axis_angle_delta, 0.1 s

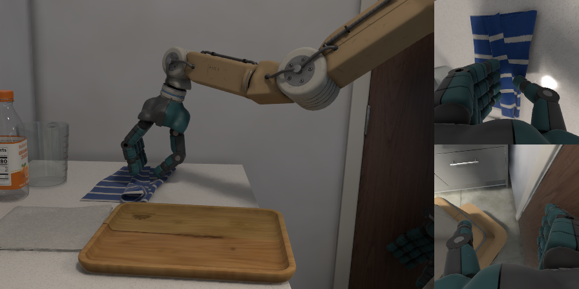R 230 -226 621, 51 41 -75, 61 -80 -3, 156, tips 0 -96 181, 43 93 184, 14 93 184, -14 93 184, -43 93 184. L 690 420 959, 27 15 -95, -74 -60 -30, 27, tips 0 28 180, 43 -25 184, 14 -25 184, -14 -25 184, -43 -25 184. Camera -154 1108 1245, 65 -73 -21, -74 -67 3

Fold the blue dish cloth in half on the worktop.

right position: 0.0 0.0 0.0; rotation: 0.69 -0.72 -0.08 0.1
left position: 0.0 0.0 0.0; rotation: 0.96 -0.16 0.22 0.1; thumb: 0.0 0.1 0.0; index: 0.0 0.0 0.0; middle: 0.0 0.0 0.0; ring: 0.0 0.0 0.0; little: 0.0 0.0 0.0
